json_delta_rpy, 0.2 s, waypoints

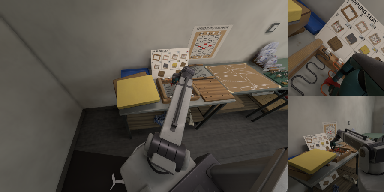R 452 -460 903, 0 0 -100, 92 -39 0, 0, tips 15 38 121, 17 60 122, 7 32 70, -8 28 64, -17 31 57. Base. Camera 19 130 1509, 55 -34 -76, -52 -85 0

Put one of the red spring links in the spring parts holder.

{"arm": {"position": {"x": -14.6, "y": -47.9, "z": 4.6}, "rotation": {"roll": 0.1, "pitch": 0.0, "yaw": -0.3}, "thumb": {"thumb_x": 2.6, "thumb_y": 15.1, "thumb_z": -6.9}, "index": {"index_x": 1.7, "index_y": -15.8, "index_z": -5.0}, "middle": {"middle_x": -0.1, "middle_y": -0.2, "middle_z": 0.5}, "ring": {"ring_x": -0.2, "ring_y": 0.0, "ring_z": -1.0}, "little": {"little_x": 0.6, "little_y": -0.5, "little_z": 1.1}}, "base": {"forward": 0.1, "left": 0.0, "turn_left": 0.0}}
